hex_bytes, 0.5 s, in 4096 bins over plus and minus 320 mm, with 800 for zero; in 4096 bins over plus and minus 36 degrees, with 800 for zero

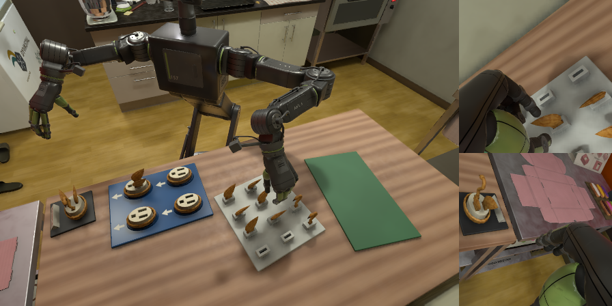R -551 531 615, 0 100 -1, -38 -1 -92, 96, tips 15 -12 123, 21 106 124, 4 106 125, -13 107 122, -28 104 102. L 132 595 387, -2 100 4, -47 -5 88, 12, tips 15 -27 124, 15 -66 125, 7 -43 74, -10 -40 66, -21 -39 59. Base. Camera 728, 1 73 68, 100 -2 0

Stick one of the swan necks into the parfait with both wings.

8047FF7FF8008008000008008008008008008008008008008008008008008008005A061282C8738127C1DF6800800800800800800800800800800800800800800800800800800
